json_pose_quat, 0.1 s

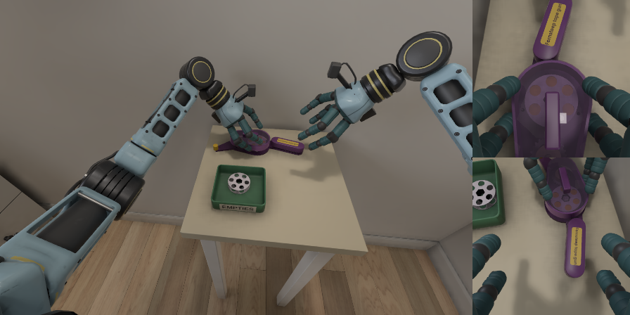R 553 -83 117, 5 64 -77, 100 -7 0, 84, tips 19 -50 131, 19 50 131, -19 50 131, -19 -50 131. L 588 51 42, 6 -64 -76, -100 -9 0, 51, tips 19 33 131, 19 -33 131, -19 -38 131, -19 38 131. Base. Camera 134 15 414, 69 13 -71, 19 -98 0
{"right": {"position": [0.553, -0.083, 0.117], "rotation": [0.231, -0.688, -0.641, -0.251], "gripper": 0.084, "thumb": [0.019, -0.050, 0.131], "index": [0.019, 0.050, 0.131], "middle": [-0.019, 0.050, 0.131], "ring": [-0.019, -0.050, 0.131]}, "left": {"position": [0.588, 0.051, 0.042], "rotation": [0.232, 0.694, -0.633, 0.253], "gripper": 0.051, "thumb": [0.019, 0.033, 0.131], "index": [0.019, -0.033, 0.131], "middle": [-0.019, -0.038, 0.131], "ring": [-0.019, 0.038, 0.131]}, "base": [0.000, 0.000, 0.000]}

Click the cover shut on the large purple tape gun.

{"left": {"position": [0.588, 0.051, 0.030], "rotation": [0.232, 0.695, -0.633, 0.252], "index": [0.019, -0.034, 0.131], "middle": [-0.019, 0.005, 0.117], "ring": [-0.019, -0.006, 0.117]}}
